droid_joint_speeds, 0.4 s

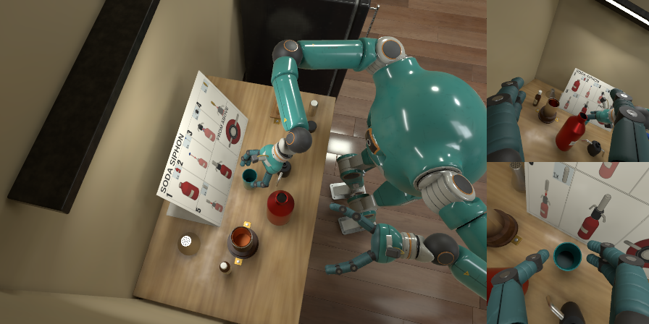R joints 126 36 -75 98 63 -90 168, 582 49 947, 61 2 -79, 16 -98 11, 58, tips 0 -38 146, 12 37 147, -12 37 147. L joints -36 77 98 144 73 -34 157, 422 330 1175, 96 -27 -7, -23 -90 38, 126, tips 0 75 145, 12 -74 147, -12 -74 147. Torso joints 359. Base. Camera 616 454 2028, -2 -38 -92, -99 15 -5

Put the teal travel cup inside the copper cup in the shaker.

[-0.06, -0.02, -0.03, 0.01, -0.08, 0.03, 0.04, 0.58, 0.000, 0.008, -0.001, 0.000, -0.008, -0.001, 0.000, -0.005, -0.001, 0.00, 0.00, 0.00, 0.00, 0.00, 0.00, 0.00, 0.00, 0.000, 0.000, 0.000, 0.000, 0.000, 0.000, 0.000, 0.000, 0.000, 0.000, 0.000, 0.000, 0.000]
